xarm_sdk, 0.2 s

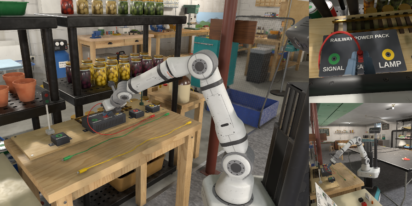R 632 -332 85, 48 -51 -71, -72 -69 1, 11. Base. Camera 406 851 592, -1 -94 -35, -100 0 3
arm.set_servo_cartesian([632.5, -331.6, 85.2, 179.5, -44.9, -46.0])
arm.set_gripper_position(89)
base.move(0.0, 0.0, 0.0)

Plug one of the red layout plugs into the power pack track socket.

arm.set_servo_cartesian([631.6, -331.6, 74.2, 179.7, -44.2, -46.1])
arm.set_gripper_position(3)
base.move(-0.1, 0.0, 0.0)
